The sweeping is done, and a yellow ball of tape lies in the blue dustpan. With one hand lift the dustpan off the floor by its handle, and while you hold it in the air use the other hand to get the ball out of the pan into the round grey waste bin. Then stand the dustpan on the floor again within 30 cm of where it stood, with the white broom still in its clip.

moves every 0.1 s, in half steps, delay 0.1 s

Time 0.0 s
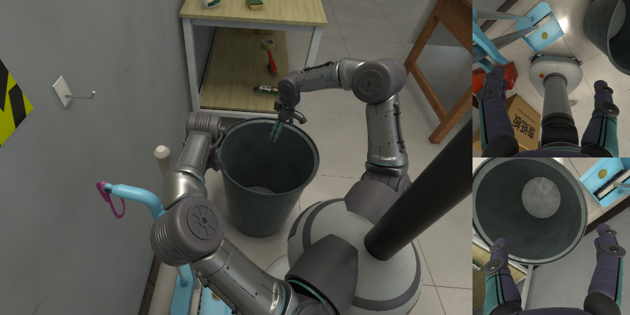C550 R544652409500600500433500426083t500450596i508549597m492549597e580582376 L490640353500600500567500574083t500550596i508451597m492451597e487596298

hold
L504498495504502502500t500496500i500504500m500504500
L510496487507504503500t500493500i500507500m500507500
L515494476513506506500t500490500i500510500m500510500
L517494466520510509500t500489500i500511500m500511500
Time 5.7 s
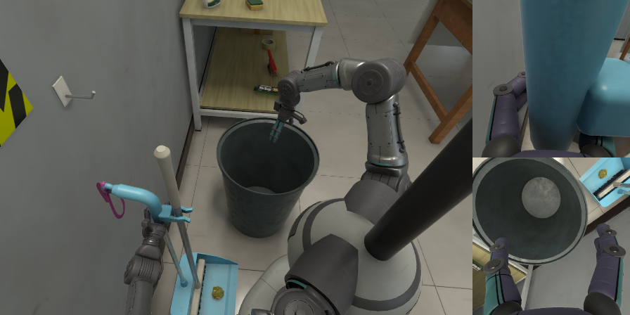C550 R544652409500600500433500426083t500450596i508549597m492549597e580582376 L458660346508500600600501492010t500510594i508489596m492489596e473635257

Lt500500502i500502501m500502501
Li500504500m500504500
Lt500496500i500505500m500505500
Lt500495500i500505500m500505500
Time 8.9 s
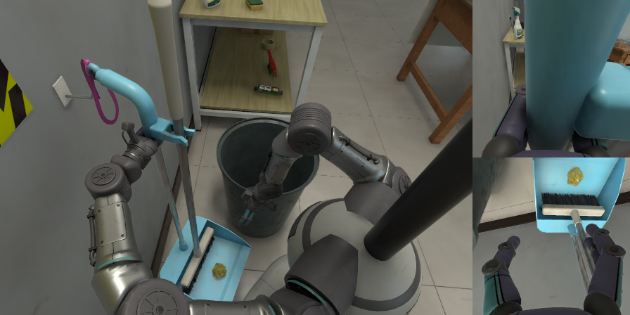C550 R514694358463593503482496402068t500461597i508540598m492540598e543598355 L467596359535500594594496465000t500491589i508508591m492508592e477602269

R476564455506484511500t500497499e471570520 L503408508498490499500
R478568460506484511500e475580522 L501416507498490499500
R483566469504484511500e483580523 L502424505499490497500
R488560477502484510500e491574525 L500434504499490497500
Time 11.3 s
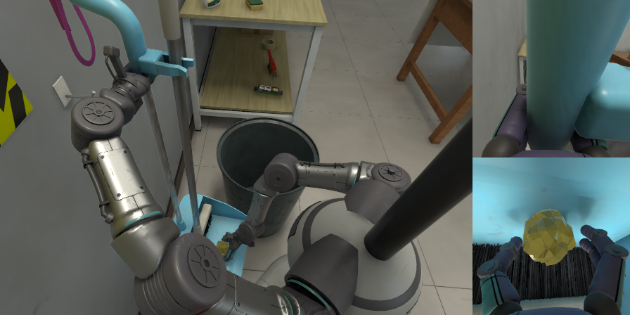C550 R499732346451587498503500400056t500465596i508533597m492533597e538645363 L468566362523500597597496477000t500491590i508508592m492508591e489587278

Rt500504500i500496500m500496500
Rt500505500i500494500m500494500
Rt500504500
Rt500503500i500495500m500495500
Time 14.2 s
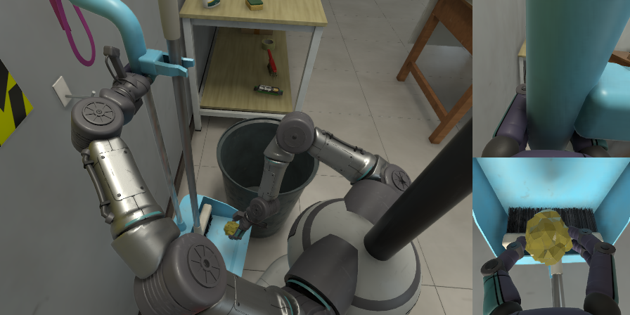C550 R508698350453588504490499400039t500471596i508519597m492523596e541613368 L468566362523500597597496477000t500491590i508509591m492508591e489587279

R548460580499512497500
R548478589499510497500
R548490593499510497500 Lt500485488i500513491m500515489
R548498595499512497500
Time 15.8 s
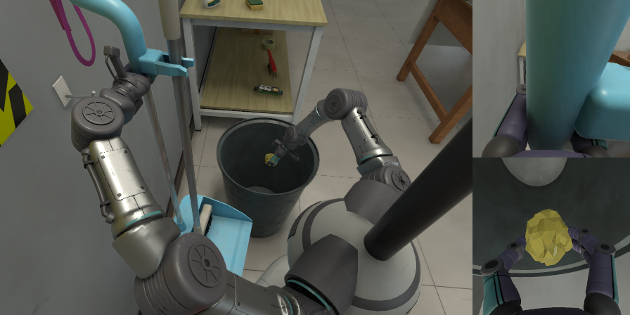C550 R545708426465593515457499410039t500471596i508519597m492523596e581618400 L468566362523500597597496477000t500491589i508509591m492508591e489587279

R509602519499512497500
R504602511499512497500
R501592503501510498500
R501576498501508498500 Li500514490
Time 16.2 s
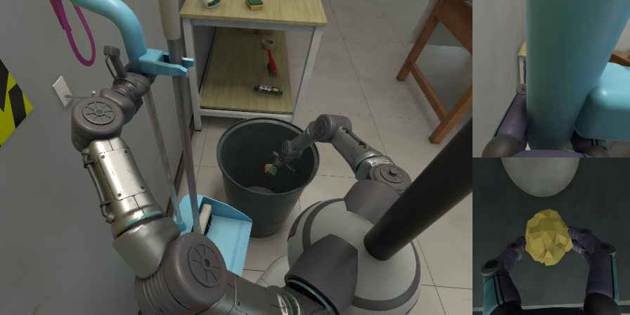C550 R547731430469593518449500414039t500471596i508519597m492523596e578640400 L468566362523500597597496477000t500491589i508509591m492508591e489587279

R501556498499506497500
R500536500t500508500i500494499m500496500
R500518500500502500500t500503500i500498500m500499500
Rt500499500i500501500m500501500
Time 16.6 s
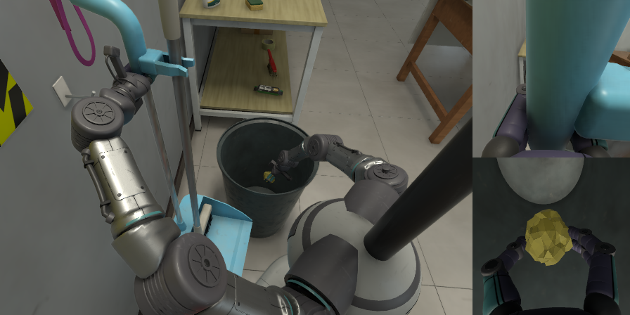C550 R547742429471594518446500416039t500471596i508519597m492523597e576655394 L468566362523500597597496477000t500491589i508509591m492508591e489587279

hold
Rt500499500i500501500m500501500
Rt500499500m500501500
Rt500497500i500503500m500503500
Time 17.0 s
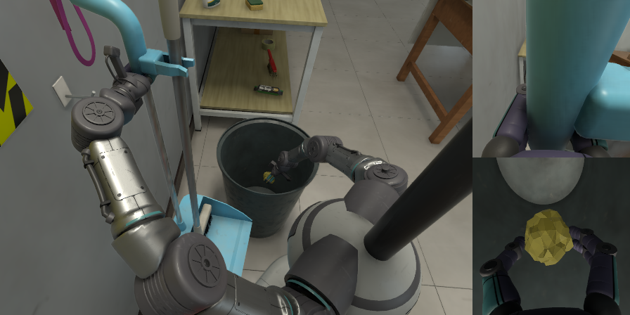C550 R547742429471594519446500416043t500469596i508521597m492525597e576656394 L468566362523500597597496477000t500491589i508509591m492508591e489587279

Rt500494500i500507500m500507500
Rt500495500i500510500m500506500
Rt500498500
Rt500501500
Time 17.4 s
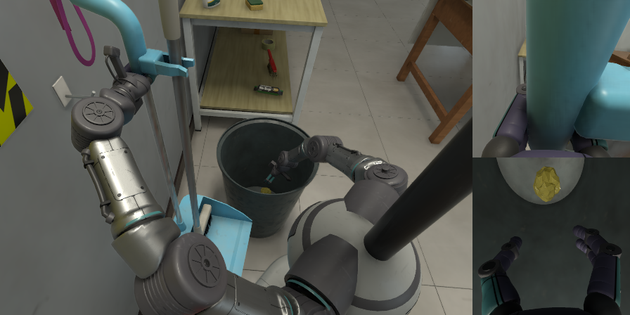C550 R547742429471594519446500416054t500464596i508528597m492531597e576656394 L468566362523500597597496477000t500491589i508509591m492508591e489587279

Rt500503500
Rt500503500
hold
hold
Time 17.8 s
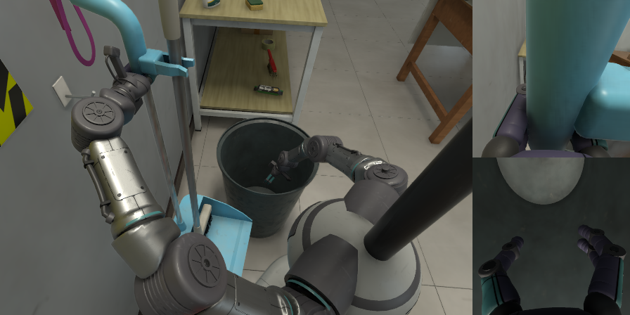C550 R547742429471594519446500416054t500466596i508531597m492531597e576656394 L468566362523500597597496477000t500491589i508509591m492508591e489587279

hold
hold
Lt500486489i500514489
hold
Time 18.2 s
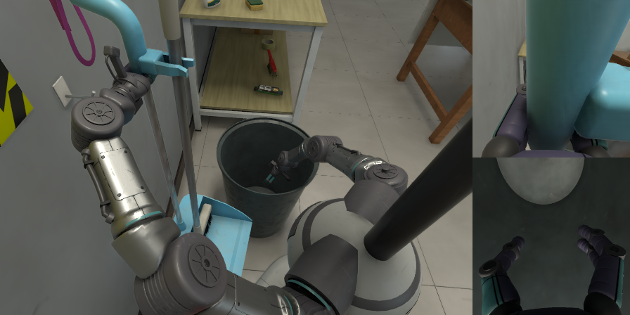C550 R547742429471594519446500416053t500467596i508531597m492531597e576656394 L468566362523500597597496477000t500491589i508509591m492508591e489587279

R500490500500502500500 L500516500
R500478500498504499500 L500542500498504499500
R500464500495508496500 L501564498498506499500
R498448499493512495500i500501500m500501500 L503582499498506499500
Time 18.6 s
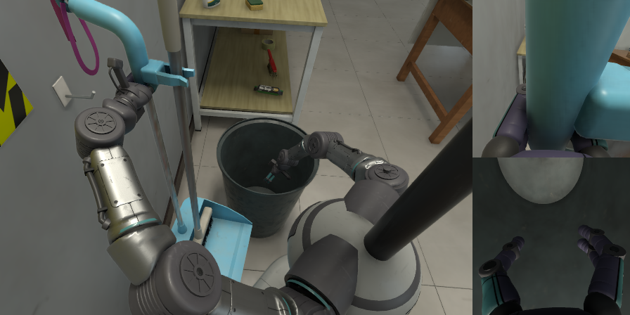C550 R547739430472594518444499417053t500467596i508531597m492531597e576653395 L468572362524500597597496476000t500491589i508509591m492508591e487589277

R498430499492514492500t500496500i500505500m500505500 L503594499498506499500
R500418500491518491500t500493500i500508500m500508500 L503600499498506499500
R503412497491520491500t500490500i500511500m500511500 L503604497499504502500
R505410493491520491500t500488500i500512500m500512500e470410489 L502604496499504502500
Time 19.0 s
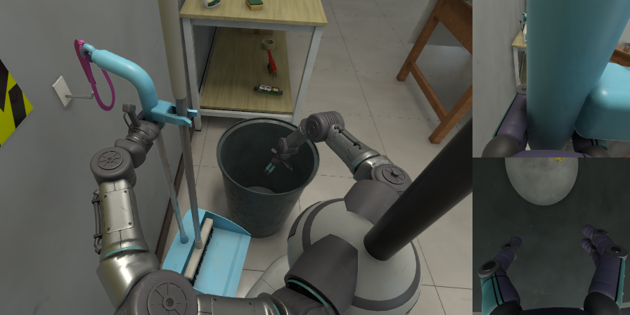C550 R547723429480597515434498425063t500463596i508536597m492537597e571636398 L468594362528500596596496472000t500491589i508509591m492508591e480598271

R507410490491520491500i500511500m500511500 L499604497498504499500
R509412484491520491500t500493500 L499606497
R512414477489518491500 L496604498i500513491
R514416473489518491500 L493602497497500501500
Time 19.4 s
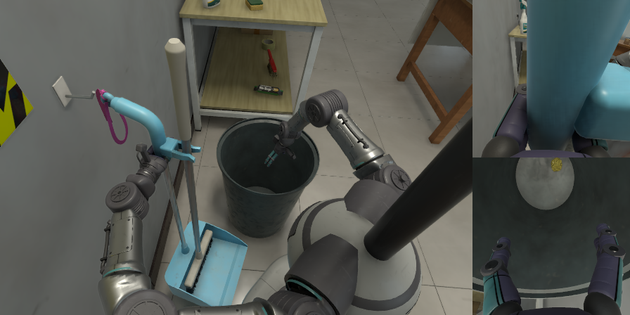C550 R549703426488599511423498436083t500451596i508549597m492549597e566617394 L468618361530500595595497470000t500491589i508509591m492508591e474611268

R516420468491520491500 L492602499497498501500
R521424463491520491500 L492600499498496499500
R521432461491516491500 L487594499499494497500
R520444465492514492500 L483584499497492497500
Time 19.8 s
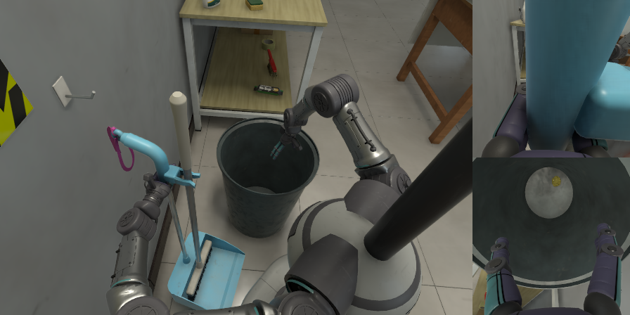C550 R553686419496600504415499448083t500450596i508549597m492549597e565600386 L465641361528500596596497472000t500491589i508509591m492508591e471624269

R515458472493512495500 L482570501497492497500
R511472481495508496500 L482556501497492497500
R507484490496504498500 L487542499
L494530499
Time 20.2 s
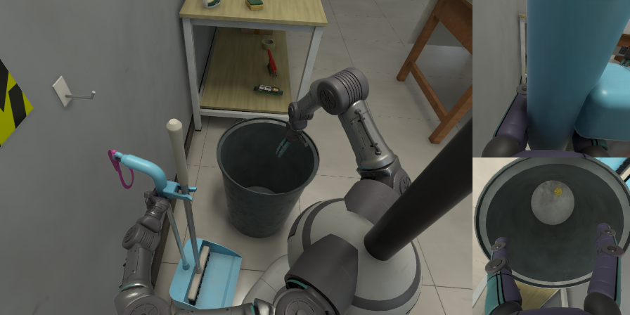C550 R556678413500600500411500455083t500450596i508549597m492549597e565592379 L461656361522500598597495478000t500491589i508509591m492508591e470633271

R500500500500500500500 L497518501
R500500500 L499510502
L500504500
hold
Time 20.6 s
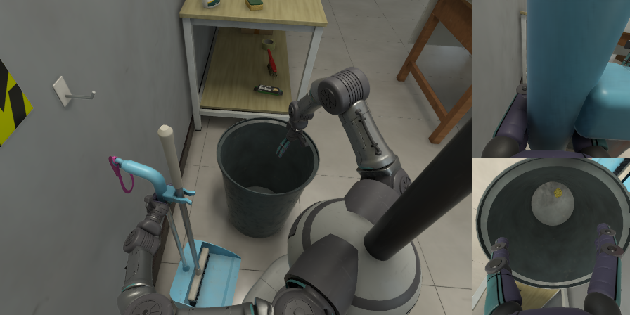C550 R556677413500600500411500455083t500450596i508549597m492549597e565592379 L460660361522500598597495478000t500491589i508509591m492508591e470636273

hold
L501502498t500488491i500509494m500510493
Lt500498499i500502499m500502499
Lt500501500i500499500m500499500
L499502497501500498500
Lt500501500
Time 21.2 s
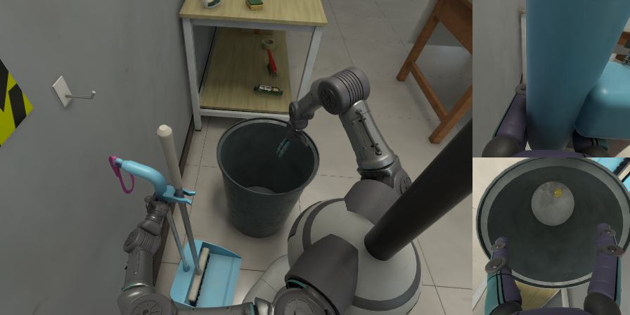C550 R556677413500600500411500455083t500450596i508549597m492549597e565592379 L461660361522501598597495478000t500492589i508508592m492507592e470636273

Lt500501500i500499500m500499500
Lt500508504i500492503m500492503
L498504499t500515506i500484505m500484505
Lt500522507i500476506m500476506
L499504497t500529505i500469504m500469504
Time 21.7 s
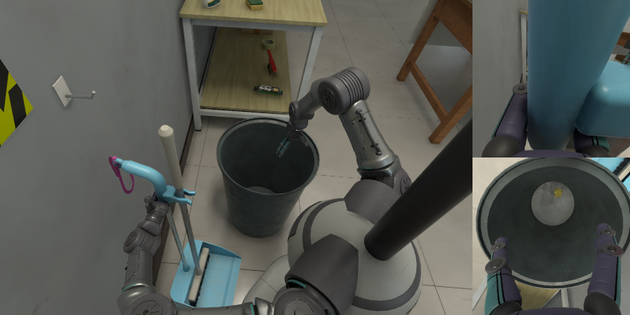C550 R556677413500600500411500455083t500450596i508549597m492549597e565592379 L460660361522500598597494478000t500495590i508505592m492504592e470636273

L500502496t500532503i500476504m500476504
L498500495t500517501i500486501m500486501
L498498495499500502500i500492500m500492500
L498498490497500501500t500503501i500492500m500492500
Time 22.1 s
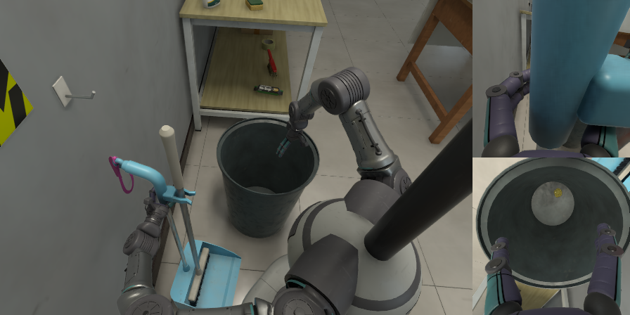C550 R556677413500600500411500455083t500450596i508549597m492549597e565592379 L460661360522500598597494478036t500525595i508479597m492478597e471637272

L498500486496500500500t500503501i500494500m500494500
L497500483493500501500i500497500m500497500
L495498476490500502500t500501500i500499500
L492498464486500502500m500501500
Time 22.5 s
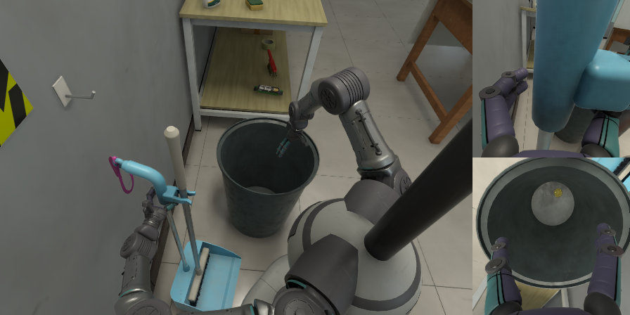C550 R556677413500600500411500455083t500450596i508549597m492549597e565592379 L459661357522504597597494478046t500529596i508472597m492471597e470635270

L488496449478500506500
L485496434473500508500t500502500i500498500m500499500
L485498426471500507500t500505500i500494500m500495500
L483498425471500507500t500509500i500491500m500491500
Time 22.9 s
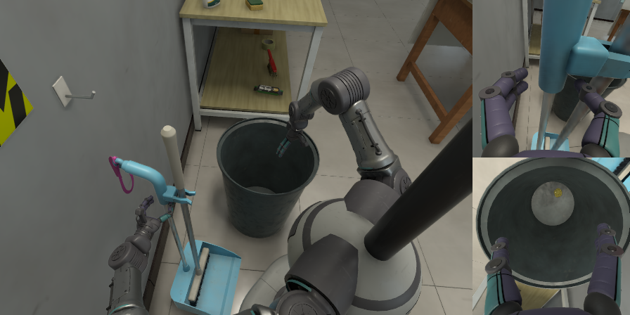C550 R556677413500600500411500455083t500450596i508549597m492549597e565592379 L457661346521520596598495479046t500529596i508472597m492471597e471628261

L484498436476500505500t500511500i500489500m500489500
L491498452483500503500t500512500i500488500m500488500
L496498474t500511500i500488500m500488500
L499498493497500501500t500509500i500490499m500490499
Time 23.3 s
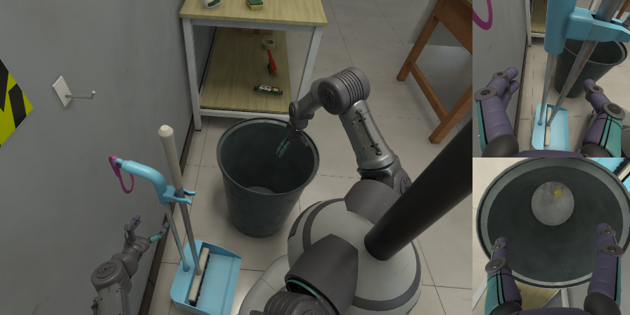C550 R556677413500600500411500455083t500450596i508549597m492549597e565592379 L454661332520537591598495480068t500540596i508461597m492461597e475621253

Lt500506500i500494500m500494500
hold
L500500500i500499500m500499500
hold
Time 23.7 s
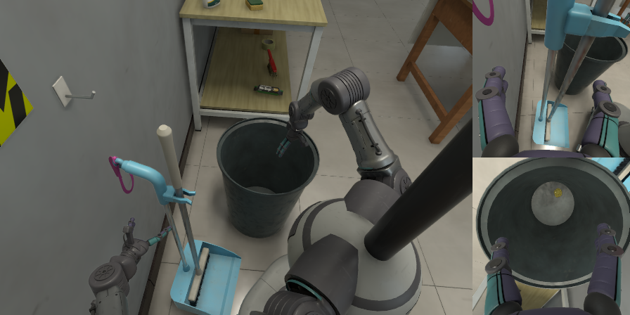C550 R556677413500600500411500455083t500450596i508549597m492549597e565592379 L454661331520539590598495481083t500549596i508450597m492451597e475621252

hold
hold
hold
hold
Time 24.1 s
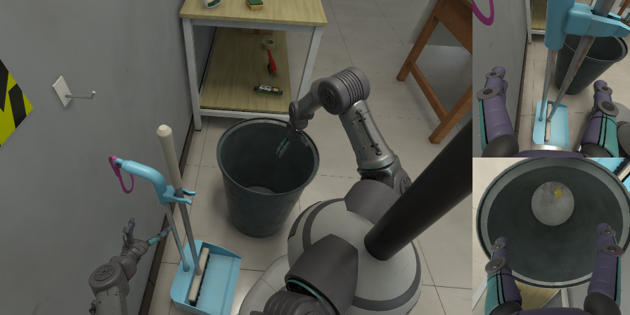C550 R556677413500600500411500455083t500450596i508549597m492549597e565592379 L454661331520539590598495481083t500550596i508451597m492451597e475621252

hold
hold
hold
hold
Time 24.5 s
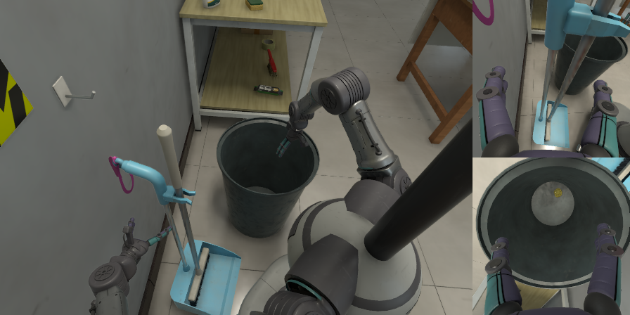C550 R556677413500600500411500455083t500450596i508549597m492549597e565592379 L454661331520539590598495481083t500550596i508451597m492451597e475621252

done
